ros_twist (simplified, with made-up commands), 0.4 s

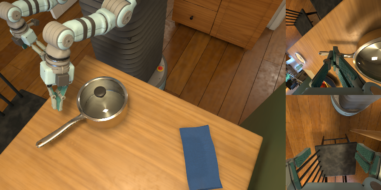R 454 -212 746, 0 0 -100, 0 100 0, 120. L 645 132 900, 50 -1 -87, -77 44 -45, 0. Camera 786 533 1535, -42 -24 -88, -49 87 -1

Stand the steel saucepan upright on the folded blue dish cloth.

right_twist: {linear: {x: 0.000, y: 0.000, z: 0.000}, angular: {x: 0.00, y: 0.00, z: 0.00}}
right_gripper: {position: 0.120}
left_twist: {linear: {x: 0.000, y: 0.000, z: -0.052}, angular: {x: -0.04, y: 0.01, z: 0.02}}
left_gripper: {position: 0.000}
